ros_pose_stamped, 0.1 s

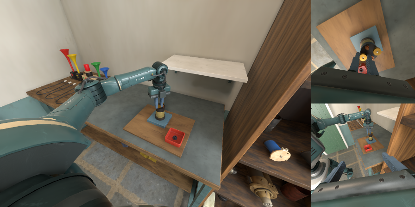R 384 -226 356, 13 89 -43, 99 -11 7, 110. L 550 324 139, 0 1 -100, 85 -53 0, 20. Base. Head 34 36. Camera 102 49 537, 67 45 -59, 55 -83 0
right_pose: {position: {x: 0.3837, y: -0.2264, z: 0.3564}, orientation: {x: -0.619, y: -0.576, z: -0.417, w: 0.334}}
right_gripper: {position: 0.1100}
left_pose: {position: {x: 0.5499, y: 0.3244, z: 0.1391}, orientation: {x: -0.875, y: -0.484, z: -0.002, w: 0.003}}
left_gripper: {position: 0.0205}
base: {forward: 0.0000, left: 0.0000, turn_left: 0.000}
head: {pan: 0.586, tilt: 0.632}

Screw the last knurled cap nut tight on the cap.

right_pose: {position: {x: 0.3836, y: -0.2266, z: 0.3564}, orientation: {x: -0.619, y: -0.576, z: -0.417, w: 0.334}}
left_pose: {position: {x: 0.5490, y: 0.3238, z: 0.1392}, orientation: {x: -0.969, y: -0.246, z: 0.002, w: 0.006}}
left_gripper: {position: 0.0000}
